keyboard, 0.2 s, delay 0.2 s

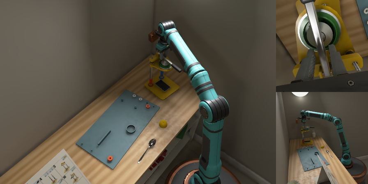R 165 1051 1170, -1 100 1, -75 0 -66, 26. Base. Camera 1347, 0 77 64, 100 0 0

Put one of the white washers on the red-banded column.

> a1 r21 s1 z14
